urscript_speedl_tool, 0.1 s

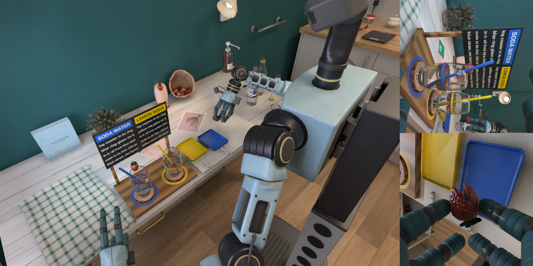R 72 691 900, -39 83 -41, 49 56 67, 23, tips 18 -21 131, 19 18 131, -19 9 128, -19 -9 128. L -274 658 353, -28 7 96, 3 -100 8, 112, tips 19 66 131, 19 -66 131, -19 -66 131, -19 66 131. Base. Camera 823, -3 65 76, 100 4 0

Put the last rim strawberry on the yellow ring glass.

speedl(in_tool([-0.011, -0.175, 0.070, 0.42, 0.13, 1.16]), a=5) # right
rq_move(235) # right
set_thumb([0.000, 0.000, 0.000]) # right
set_index([0.000, 0.000, 0.000]) # right
set_middle([0.000, 0.000, 0.000]) # right
set_ring([0.000, 0.000, 0.000]) # right
speedl(in_tool([0.000, 0.000, 0.000, 0.00, 0.00, 0.00]), a=5) # left
rq_move(0) # left
set_thumb([0.000, 0.000, 0.000]) # left
set_index([0.000, 0.000, 0.000]) # left
set_middle([0.000, 0.000, 0.000]) # left
set_ring([0.000, 0.000, 0.000]) # left
set_base([0.000, 0.000, 0.00])
